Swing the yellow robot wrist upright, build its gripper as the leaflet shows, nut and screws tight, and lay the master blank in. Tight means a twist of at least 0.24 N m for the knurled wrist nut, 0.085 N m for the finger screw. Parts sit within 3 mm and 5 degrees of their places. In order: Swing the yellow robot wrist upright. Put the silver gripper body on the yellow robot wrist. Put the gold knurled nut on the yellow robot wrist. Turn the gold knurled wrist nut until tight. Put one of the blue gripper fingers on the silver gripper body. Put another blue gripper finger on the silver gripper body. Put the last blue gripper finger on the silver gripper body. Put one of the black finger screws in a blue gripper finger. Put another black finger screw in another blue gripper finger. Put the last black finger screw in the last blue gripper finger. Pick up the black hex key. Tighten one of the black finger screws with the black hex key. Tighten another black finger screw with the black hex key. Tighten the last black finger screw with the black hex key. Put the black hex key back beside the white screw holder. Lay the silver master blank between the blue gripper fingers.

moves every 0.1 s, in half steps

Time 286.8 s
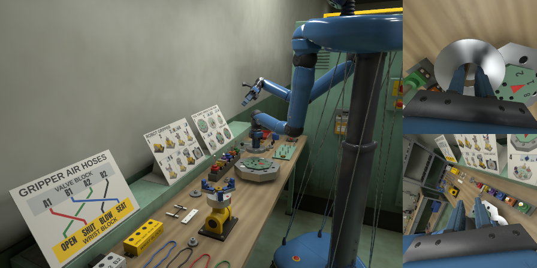C517 R566585691442550436470560574022e665575685 L583659671501600500537499407024e621603602

L445466405501472503500
L444466404499472502500
L440468406499472502500
L437470407499472502500
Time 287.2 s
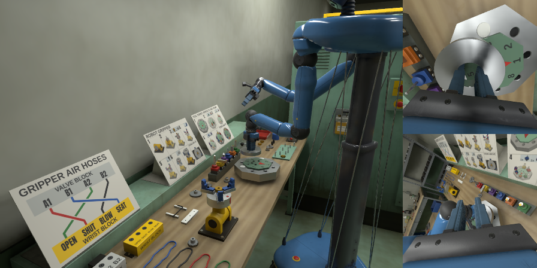C517 R567585691442550436470560574022e665575685 L571654650501600500556499417024e626604594

L435472408501472503500
L435472408502472501500
L435472408499472502500
L432472409499474502500
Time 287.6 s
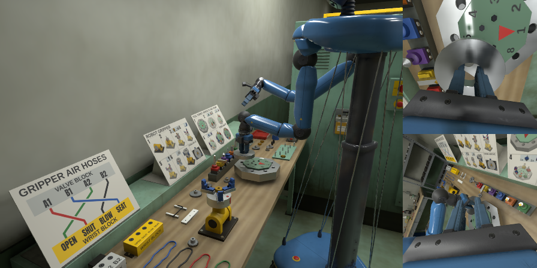C517 R566585691442550436470560574022e665575685 L557651630502600501572499431024e627604593

L433472407499474502500
L434470406499474502500
L434470406498474504500
L435470406498474504500
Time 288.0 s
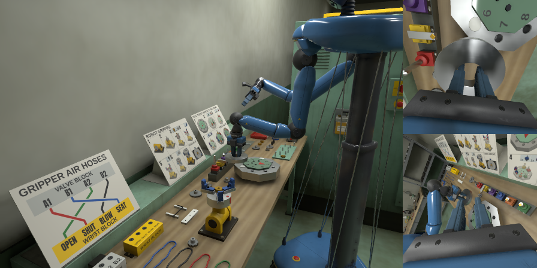C517 R566585691442550436470560574022e665575685 L543648609501600501584499446024e621604595

L438468406499474502500
L439466404499474502500
L440466402499472502500
L443464401499474502500
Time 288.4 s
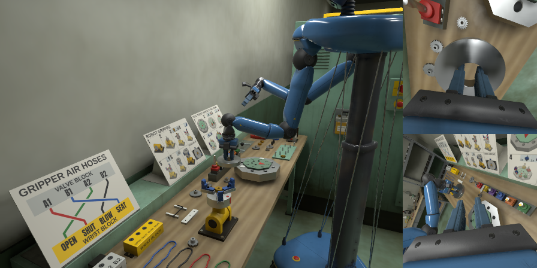C517 R566585691442551436470560574022e665575685 L530645588502600501593499464024e609602594

L446460398498474504500
L449456398498474504500
L454454396499474502500
L457452395499474502500
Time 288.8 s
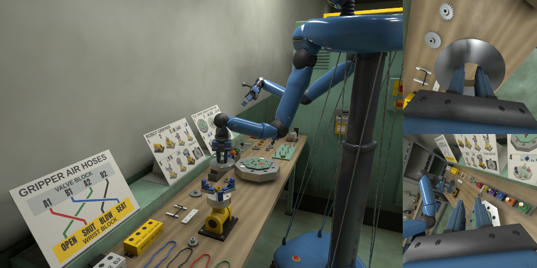C517 R566585691442551436470559574022e665575685 L520639566502600502599499483024e596599587

L462450393498474504500
L469448394498476504500
L476448393499476502500
L479446392499474502500
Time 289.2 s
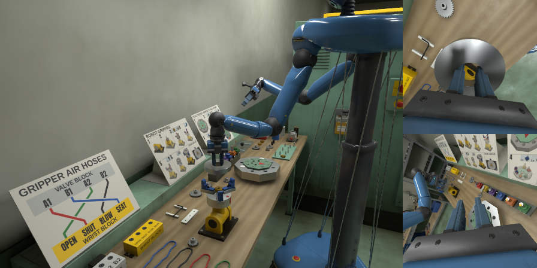C517 R566585691442551436470559574022e665575685 L513632543501600502600499502024e585593577

L486448392499476502500
L491452394499478502500
L496458402497478501500
L501462411497480501500
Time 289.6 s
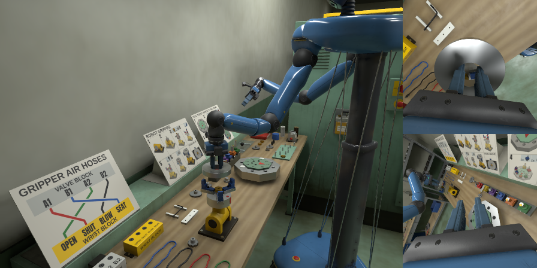C517 R566585691442551436470559575022e665575685 L511626521501600502598499519024e577584564

L504470426499484502500
L505478442499488502500
L506488458499490502500
L506494467499492502500
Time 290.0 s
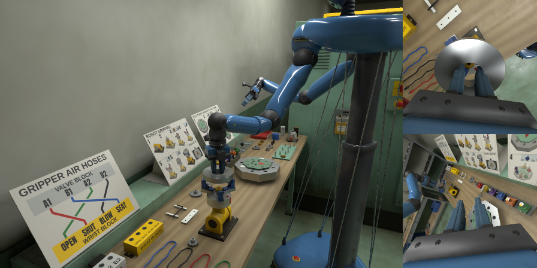C517 R566585690442551436470559575022e665575685 L512626509500600502596499528024e575579557

L505504482
L503510495
L504504502
L504490502
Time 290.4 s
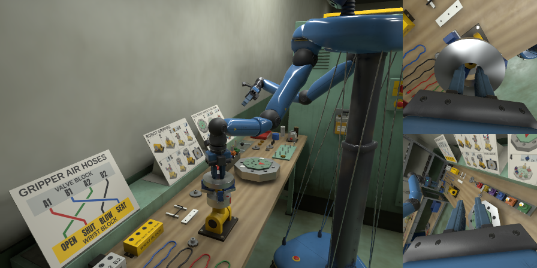C517 R566585691442551436470559575022e665575685 L512631507500600502596499529024e575578555

hold
hold
hold
hold
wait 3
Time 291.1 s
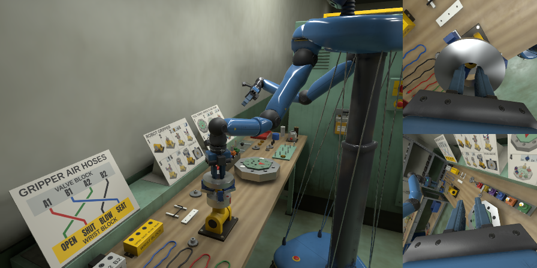C517 R566585691442551436470559575022e665575685 L512630507500600502596499529024e575578555

hold
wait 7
L507486504496500500500
L508488506494500499500
L505494507
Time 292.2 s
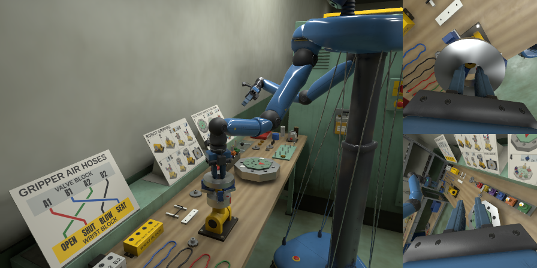C517 R566585690442551436470559575022e665575685 L513631507501600499596499529024e576579557

L504498502
L504502500
L504502500
L504502502
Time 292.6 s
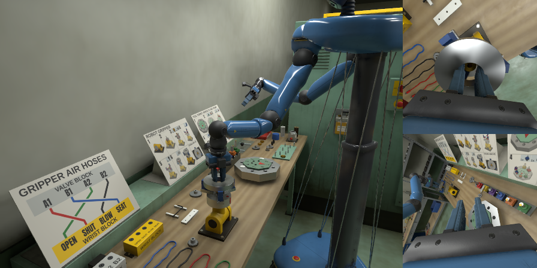C517 R566585691442551436470559575022e665575685 L513634507501600499596499529024e576580557

L504500502
L505500503
L504498502
L505494503
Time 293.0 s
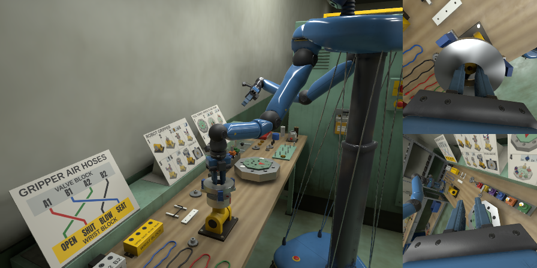C517 R566585691442551436470559574022e665575685 L512637507500600499596500529024e576580557

L505494503
hold
hold
hold
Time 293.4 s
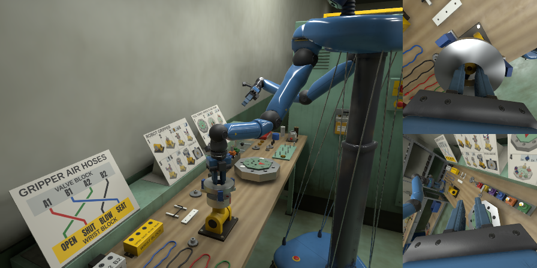C517 R566585691442551436470559574022e665575685 L513637507500600500596500529024e576580557

L504494502496500498490
hold
hold
L504494502498500499497
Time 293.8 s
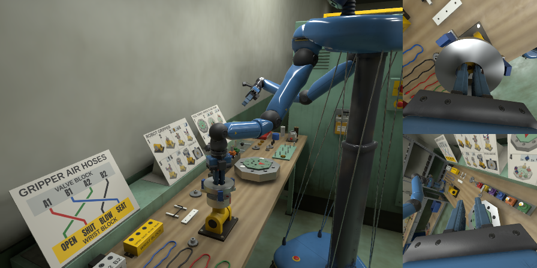C517 R567585691442550436470559574022e665575685 L513636508500600499596500529014e576580557

hold
L500502500
hold
hold
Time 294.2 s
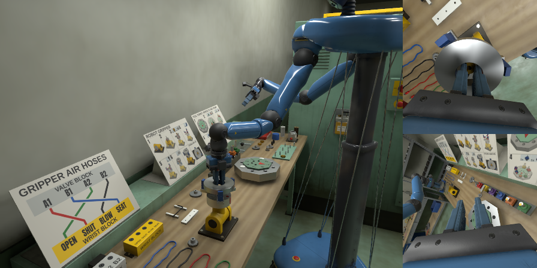C517 R567585691442550436470559574022e665575685 L513637508501600499596500529016e576580557

hold
hold
hold
R500498500500500500540 L502486501
R500498500500500500540 L500468500
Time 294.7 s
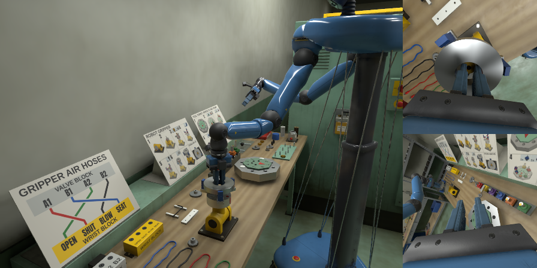C517 R567584691442550436470559574022e665575685 L513635508501600499596500529016e576580557

R500500500500500500540 L501442498
R502500501500500500539 L497428505501494503500
L476450539500466518500
L451484574502434535540
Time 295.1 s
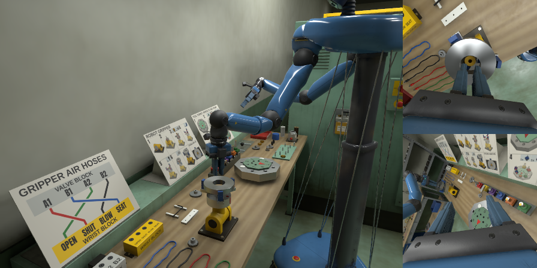C517 R567584691442550436470559574070e665575685 L511623511495600498592506539016e577581559

L444502588509422545540
L443502585516422553540
L445502582523428557540
R501498498 L445502577527434561532
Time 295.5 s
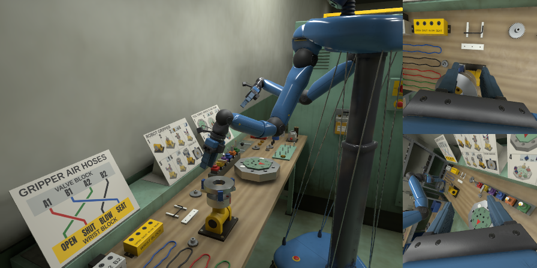C517 R567585691442550436470560574070e665575685 L498624529460592495549526584053e587592572

L444500579533440564500
L445498582537446564500
L442496587540454563500
L445496586539462560500
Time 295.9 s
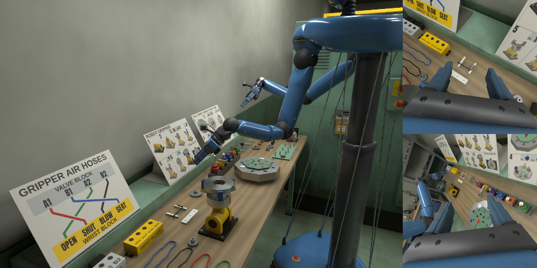C517 R567584691442550436470559574070e665575685 L486623547425566492500512599070e601600584

L466498554525478540500
hold
hold
hold
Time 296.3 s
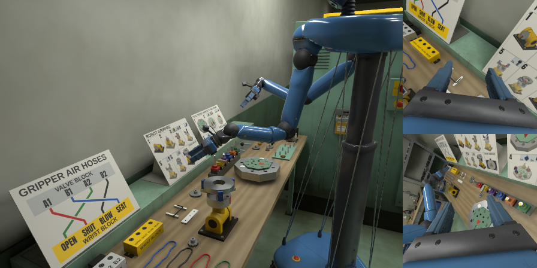C517 R567585691442550436470560574070e665575685 L481623554416553491489500599070e605601587

hold
hold
R502500501 L501500503
hold
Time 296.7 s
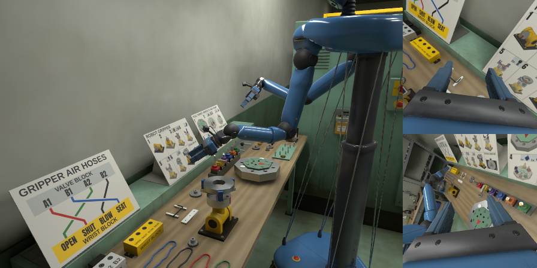C517 R567584691442550436470559574070e665575685 L481623554415553491489500599070e605601587

hold
hold
hold
hold
R502498501
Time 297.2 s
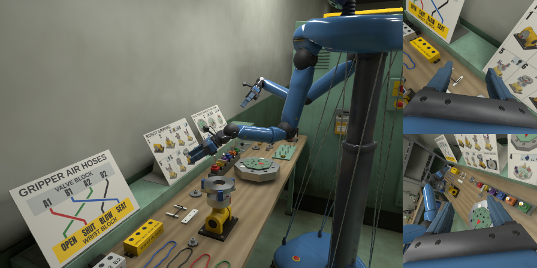C517 R567584691442550436470559574070e665576685 L481623554415553491489500599070e605601587

hold
hold
hold
hold
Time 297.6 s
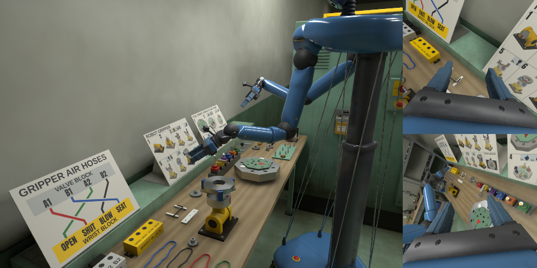C517 R567584691442550436470559574070e665576685 L481623554415553491489500599070e605601587

hold
hold
hold
hold
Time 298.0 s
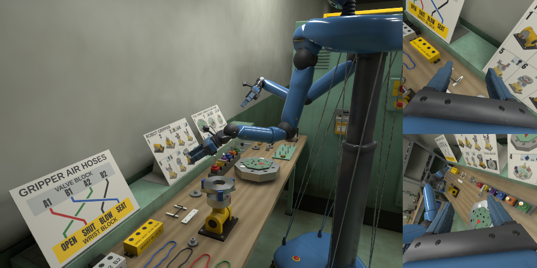C517 R567584691442550436470559574070e665576685 L481623554415553491489500599070e605601587

hold
hold
hold
hold
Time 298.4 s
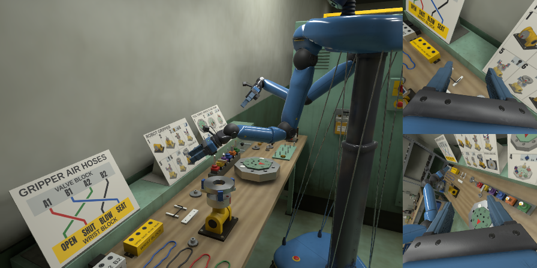C517 R567584691442550436470559574070e665576685 L481623554415553491489500599070e605601587

done
